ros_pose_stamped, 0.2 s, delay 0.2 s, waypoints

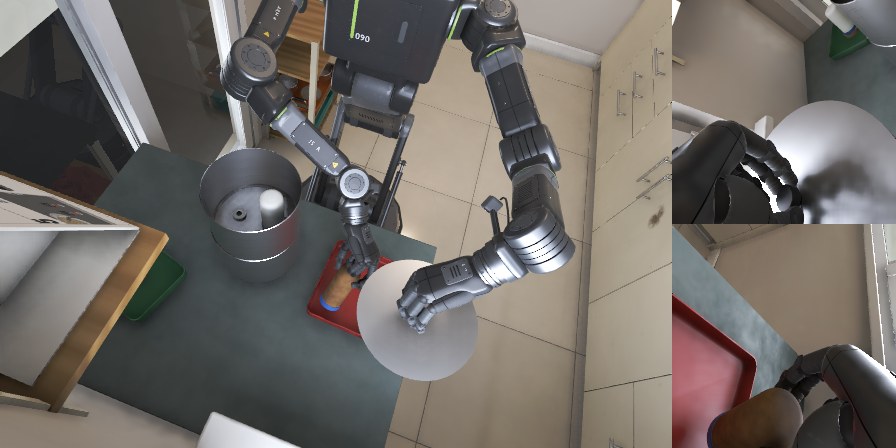R 549 114 136, 51 -23 -83, 41 91 0, 43, tips 16 18 124, 24 77 125, 6 74 125, -10 43 56, -22 42 51. L 662 253 362, 30 3 -95, -37 93 -9, 16, tips 14 -31 124, 22 -62 125, 4 -63 125, -12 -59 122, -28 -61 109. Base. Camera 925 129 1028, -48 -8 -87, -33 94 9
right_pose: {position: {x: 0.5493, y: 0.1139, z: 0.1358}, orientation: {x: 0.203, y: 0.935, z: -0.061, w: 0.285}}
right_gripper: {position: 0.0427}
right_thumb: {thumb_x: 0.0157, thumb_y: 0.0178, thumb_z: 0.1242}
right_index: {index_x: 0.0239, index_y: 0.0770, index_z: 0.1255}
right_middle: {middle_x: 0.0064, middle_y: 0.0738, middle_z: 0.1253}
right_ring: {ring_x: -0.0101, ring_y: 0.0433, ring_z: 0.0558}
right_little: {little_x: -0.0219, little_y: 0.0419, little_z: 0.0506}
left_pose: {position: {x: 0.6616, y: 0.2534, z: 0.3624}, orientation: {x: -0.192, y: 0.970, z: -0.017, w: 0.149}}
left_gripper: {position: 0.0165}
left_thumb: {thumb_x: 0.0142, thumb_y: -0.0313, thumb_z: 0.1241}
left_index: {index_x: 0.0215, index_y: -0.0623, index_z: 0.1253}
left_middle: {middle_x: 0.0043, middle_y: -0.0633, middle_z: 0.1249}
left_ring: {ring_x: -0.0124, ring_y: -0.0589, ring_z: 0.1218}
left_little: {little_x: -0.0279, little_y: -0.0608, little_z: 0.1092}
base: {forward: 0.0000, left: 0.0000, turn_left: 0.000}

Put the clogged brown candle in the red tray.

right_pose: {position: {x: 0.5330, y: 0.1195, z: 0.1051}, orientation: {x: 0.202, y: 0.935, z: -0.064, w: 0.283}}
right_gripper: {position: 0.0276}
right_thumb: {thumb_x: 0.0152, thumb_y: 0.0321, thumb_z: 0.1222}
right_index: {index_x: 0.0227, index_y: 0.0675, index_z: 0.1240}
right_middle: {middle_x: 0.0064, middle_y: 0.0675, middle_z: 0.1239}
right_ring: {ring_x: -0.0103, ring_y: 0.0436, ring_z: 0.0557}
right_little: {little_x: -0.0213, little_y: 0.0415, little_z: 0.0513}
left_pose: {position: {x: 0.6613, y: 0.2536, z: 0.3631}, orientation: {x: -0.192, y: 0.970, z: -0.017, w: 0.150}}
left_gripper: {position: 0.0013}
left_thumb: {thumb_x: 0.0156, thumb_y: -0.0456, thumb_z: 0.1200}
left_index: {index_x: 0.0208, index_y: -0.0536, index_z: 0.1225}
left_middle: {middle_x: 0.0039, middle_y: -0.0584, middle_z: 0.1226}
left_ring: {ring_x: -0.0124, ring_y: -0.0588, ring_z: 0.1218}
left_little: {little_x: -0.0278, little_y: -0.0608, little_z: 0.1092}
base: {forward: 0.0004, left: -0.0002, turn_left: 0.000}
